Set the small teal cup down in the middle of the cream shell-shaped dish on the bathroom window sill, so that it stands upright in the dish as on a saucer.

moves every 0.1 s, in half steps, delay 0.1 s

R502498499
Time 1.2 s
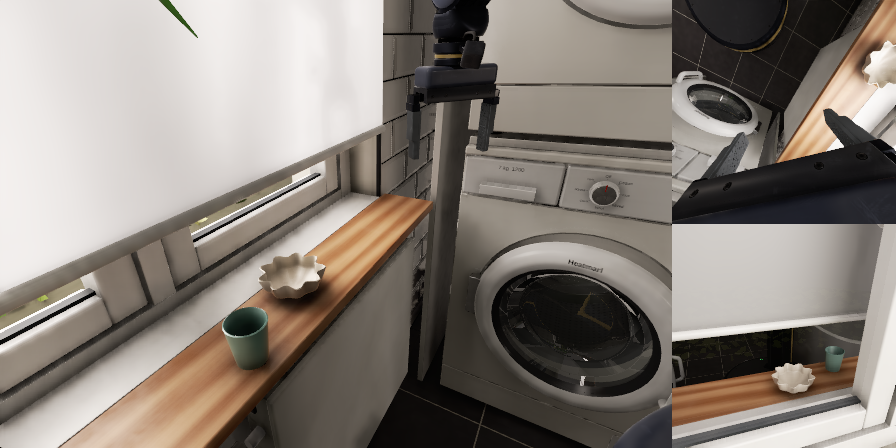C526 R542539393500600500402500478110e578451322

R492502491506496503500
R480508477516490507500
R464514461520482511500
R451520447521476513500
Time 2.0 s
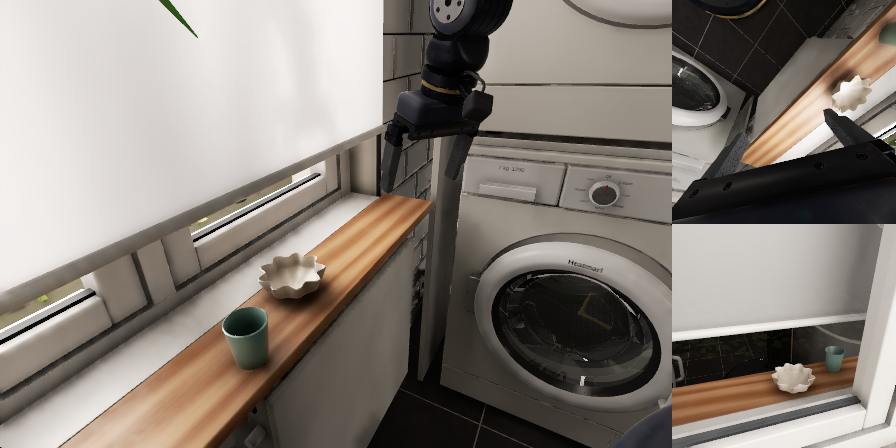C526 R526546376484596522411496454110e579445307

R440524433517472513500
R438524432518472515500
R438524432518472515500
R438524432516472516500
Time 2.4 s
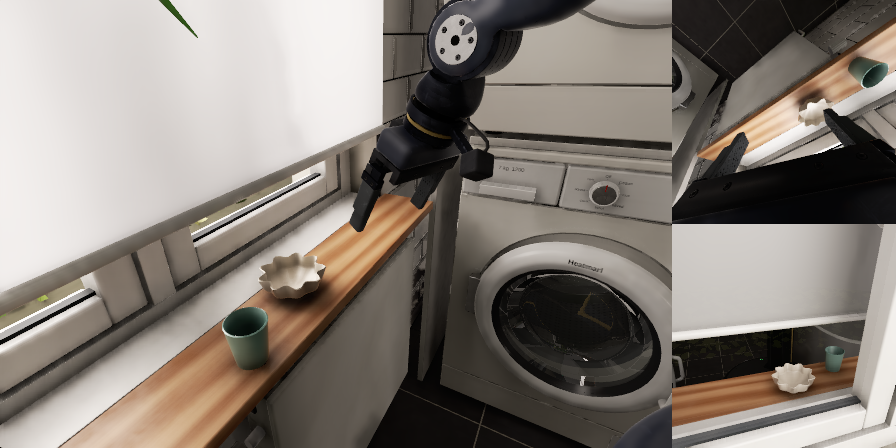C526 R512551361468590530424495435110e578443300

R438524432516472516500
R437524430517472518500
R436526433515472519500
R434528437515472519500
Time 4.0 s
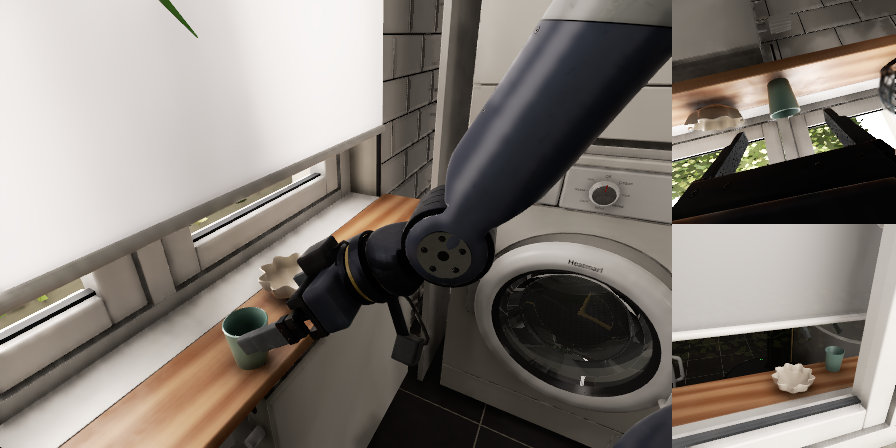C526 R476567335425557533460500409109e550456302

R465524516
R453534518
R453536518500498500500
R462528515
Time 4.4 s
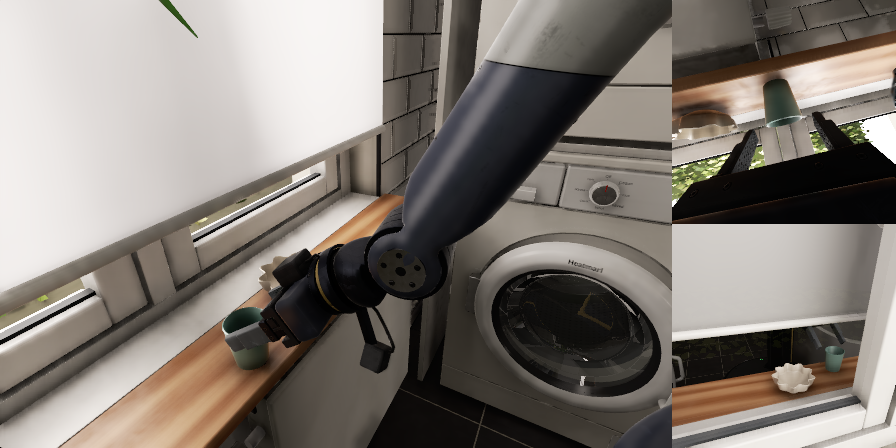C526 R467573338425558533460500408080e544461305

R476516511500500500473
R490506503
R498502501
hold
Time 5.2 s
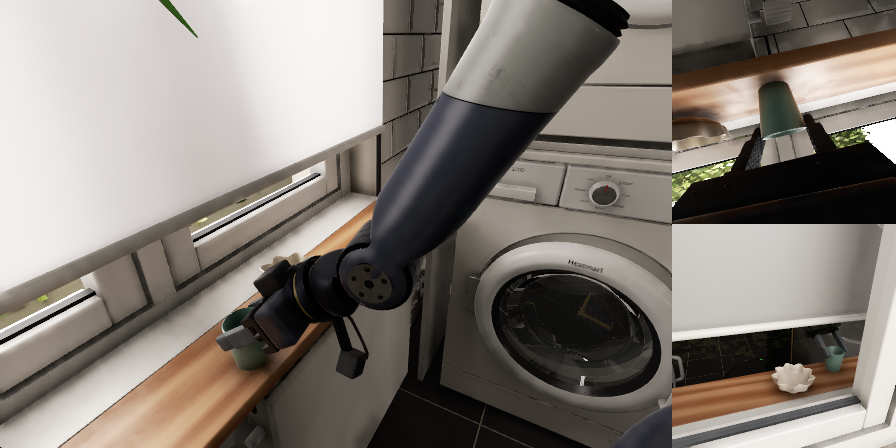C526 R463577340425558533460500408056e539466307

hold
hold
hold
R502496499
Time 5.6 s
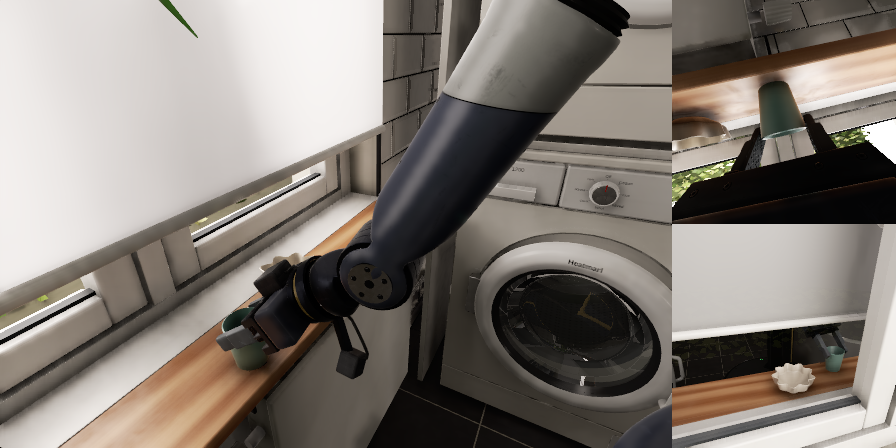C526 R463577340425558533460500408056e539466307

hold
hold
R503496501
R504478502
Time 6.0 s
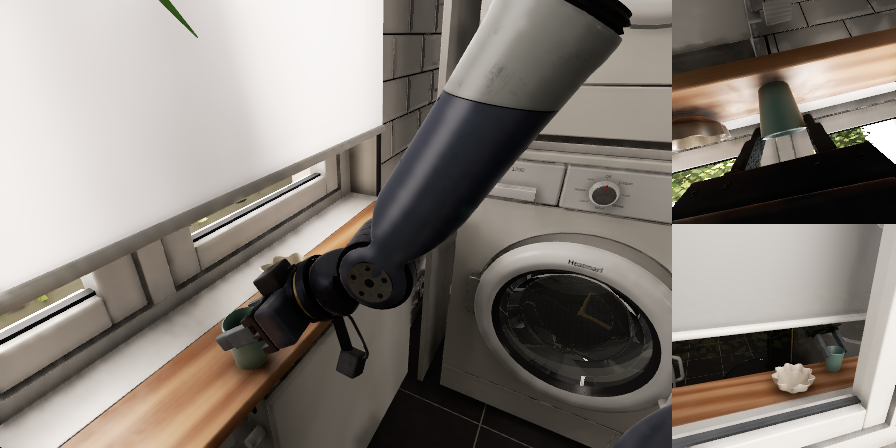C526 R463577340425558533460500408056e539466307

R506458510501502502500
R514444536501508502500
R520442562500512500500
R527454586500516500500
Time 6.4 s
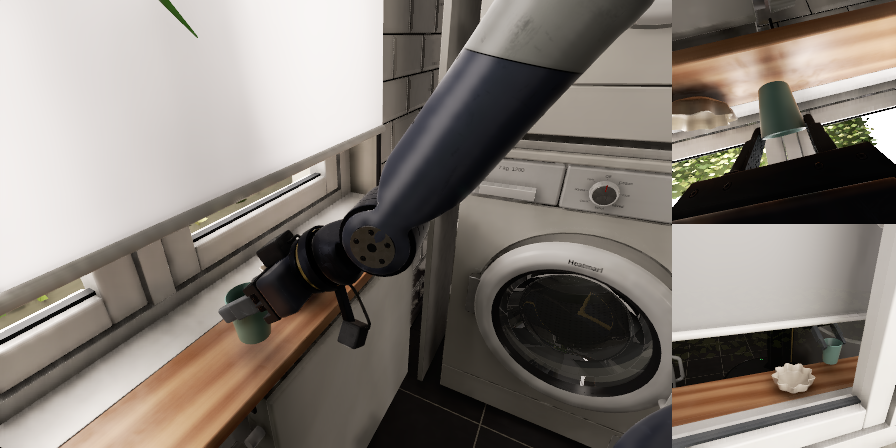C526 R465568345426557536457500410056e544461306

R532472599500520500500
R533486606500520500500
R534494603500520500500
R528500585501518502500
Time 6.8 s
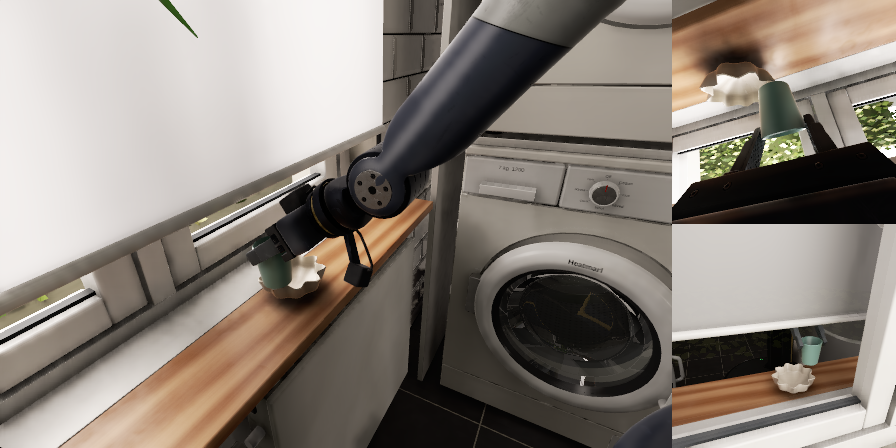C526 R471562367432558545445500417056e551459312

R522502561501512502500
R514500531500506500500
hold
hold
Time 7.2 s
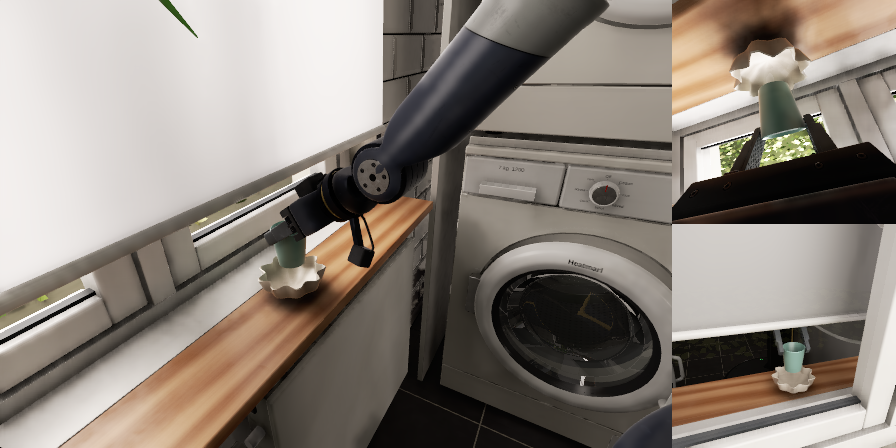C526 R474563379435557550438500421056e552461318

R502498499
R502502499
R499522498
R496544498
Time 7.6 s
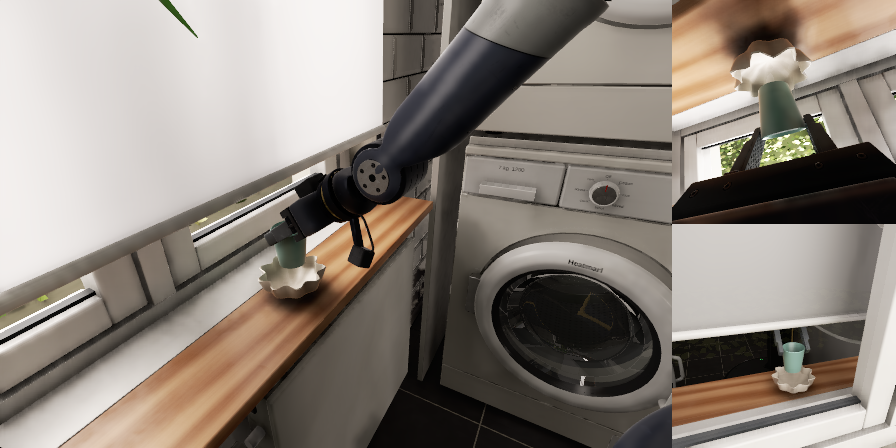C526 R474564379435557551438500421056e552461318

R497550499
R500544500
R502532499
R502520499
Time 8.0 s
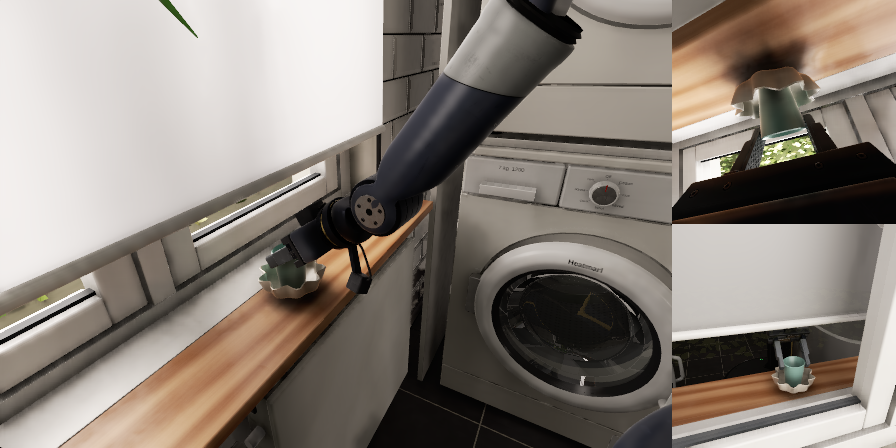C526 R473574379436557550438500421056e546467322

hold
hold
hold
R502500499500500500517
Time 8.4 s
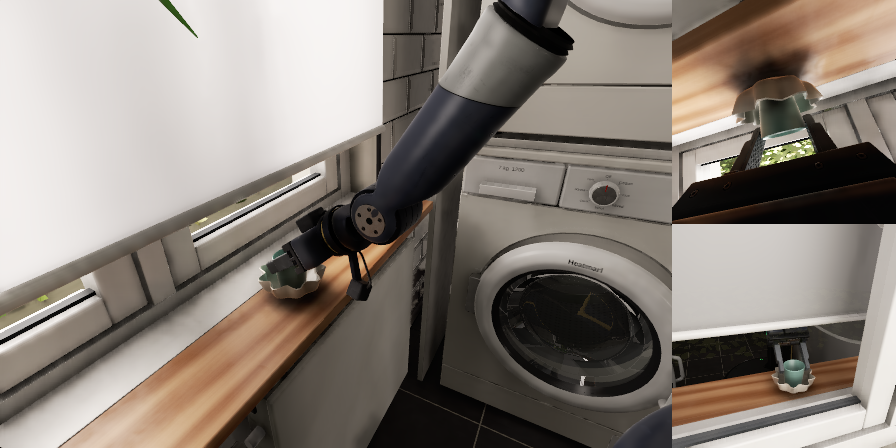C526 R473576379435557551438500421056e545469323

hold
hold
hold
R509490495500500500537
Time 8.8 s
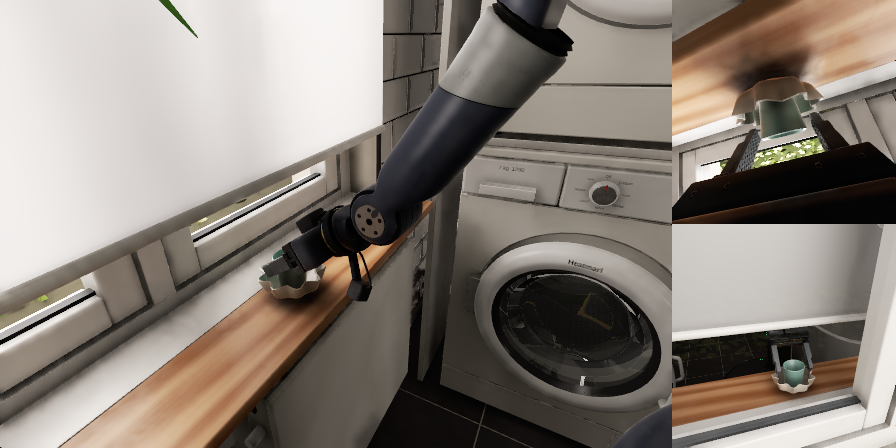C526 R473576378435557551438500421073e545469323

R522480485
R535466473
R549454460
R556444456
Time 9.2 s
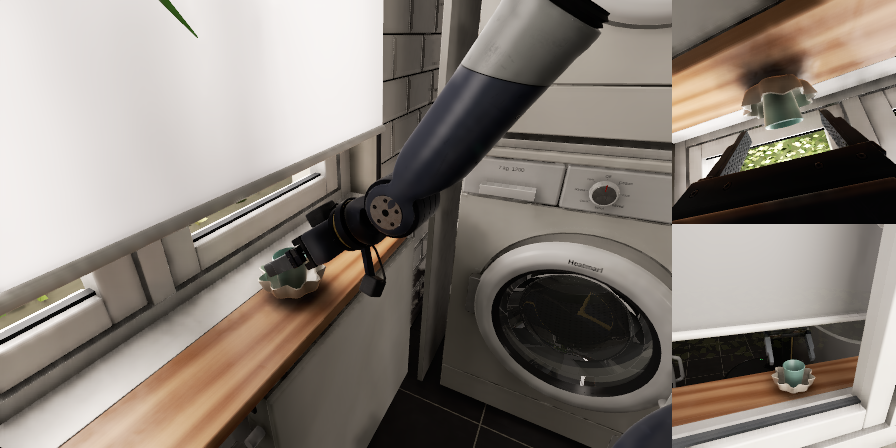C526 R479571374435557551438500421105e548465321

R556440456
R548448463
R538460469
R524474482
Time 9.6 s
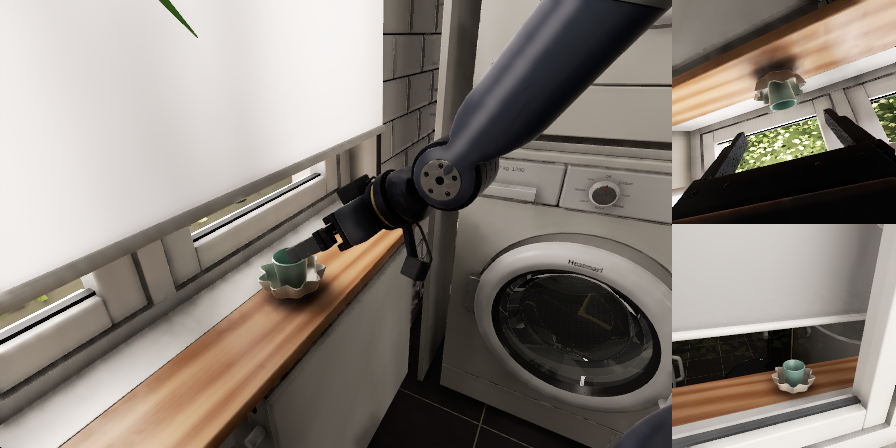C526 R490559366435557551438500421110e560453311

R511488491
hold
hold
hold
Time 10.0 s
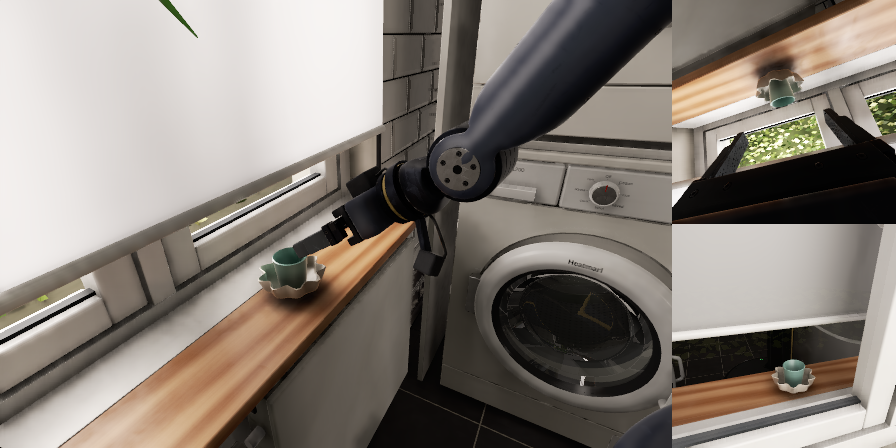C526 R492557364435557551438500421110e563450308

hold
hold
hold
hold
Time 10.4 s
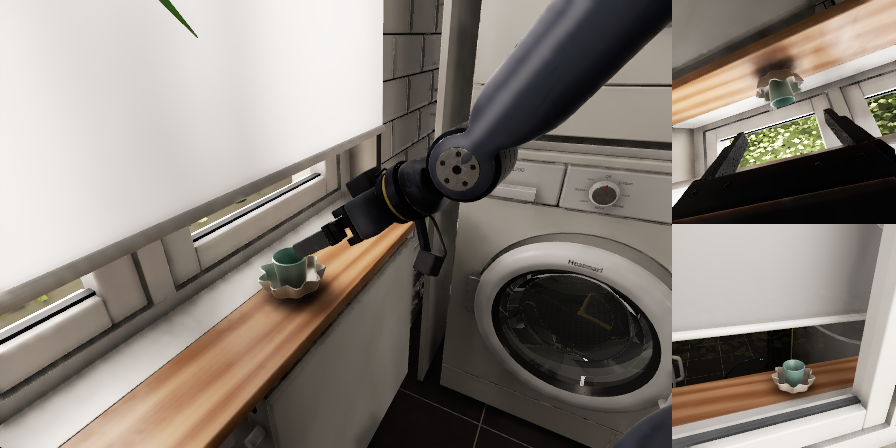C526 R492557364435557551438500421110e563450308

hold
hold
hold
hold
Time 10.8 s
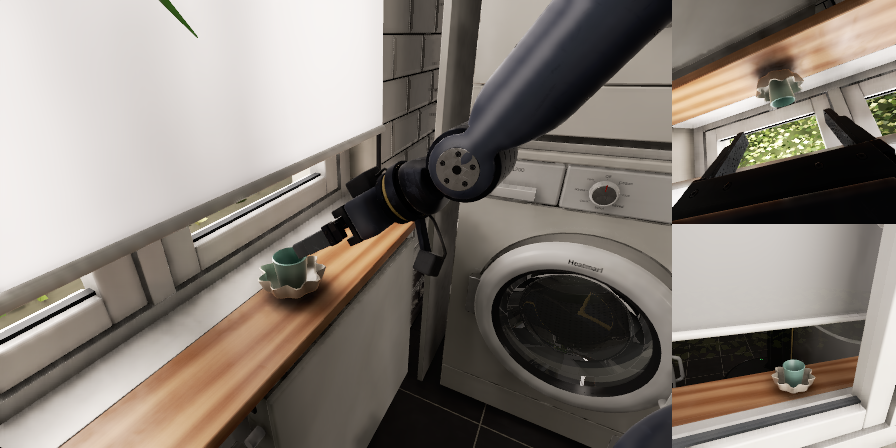C526 R492557364435557551438500421110e563450308

hold
hold
hold
hold
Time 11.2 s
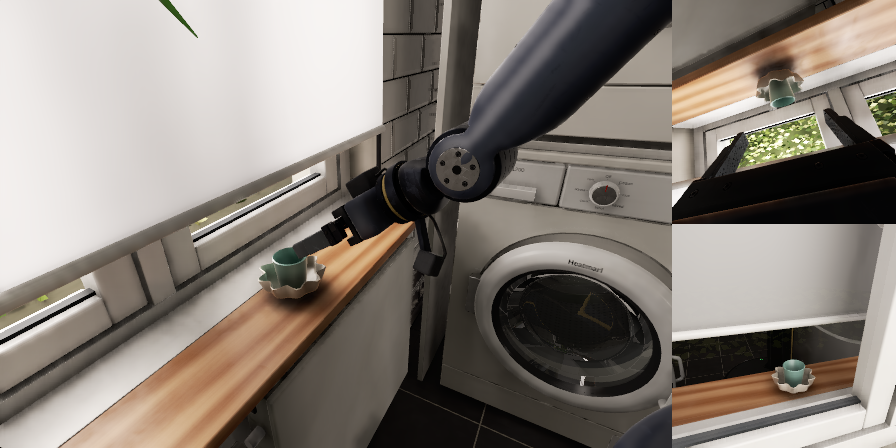C526 R492557364435557551438500421110e563450308

done
